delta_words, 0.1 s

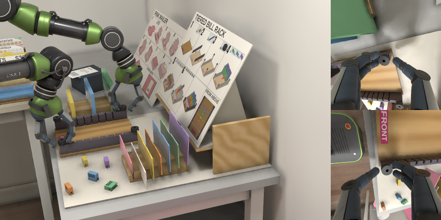R -339 628 1224, 21 97 8, 91 -22 36, 29, tips 0 -23 145, 12 23 147, -12 23 147. L -171 629 1456, -22 97 2, 97 22 -9, 29, tips 0 24 145, 12 -23 147, -12 -23 147. Base. Camera 691, -2 41 91, 100 5 0

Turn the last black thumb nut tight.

R right 0 ccw 1 open 1t500500500i500500500m500501500 L right 0 tipaway 0 open 1t500500500i500500500m500500500 B500500500
